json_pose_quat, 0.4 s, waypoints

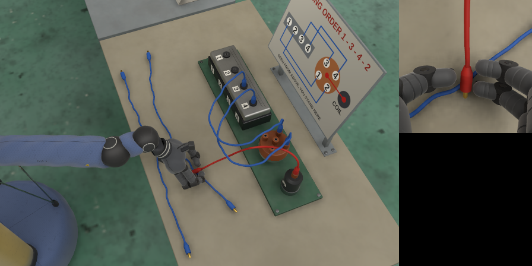R 22 -890 19, 4 -57 -82, -100 -9 1, 22, tips 0 -23 158, 15 21 160, -15 21 160. Base. Camera -581 -921 1251, 52 2 -85, 3 -100 -1
{"arm": {"position": [0.022, -0.890, 0.019], "rotation": [0.205, 0.705, -0.643, 0.216], "gripper": 0.022, "thumb": [0.000, -0.023, 0.158], "index": [0.015, 0.021, 0.160], "middle": [-0.015, 0.021, 0.160]}, "base": [0.000, 0.000, 0.000]}

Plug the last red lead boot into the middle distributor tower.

{"arm": {"position": [0.022, -0.892, 0.016], "rotation": [0.206, 0.705, -0.644, 0.216], "thumb": [0.000, -0.023, 0.159]}}
